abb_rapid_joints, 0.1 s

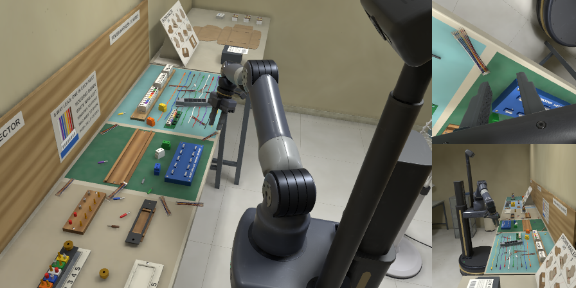R joints 69 70 38 15 84 -123, 324 -540 83, 16 28 -95, -78 63 5, 35. Torso joints 516. Base. Camera 175 737 922, 9 -80 -59, -98 -16 8
MoveAbsJ [69.3,69.6,38.2,14.5,84.3,-122.8], vmax, fine, tool0;
g_MoveTo 35.3;
Set_torso [516.4];
Set_base [0.0,0.0,0.0];

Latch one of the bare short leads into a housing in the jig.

MoveAbsJ [70.1,72.3,34.4,15.1,85.7,-130.9], vmax, fine, tool0;
Set_base [-0.1,0.2,0.0];
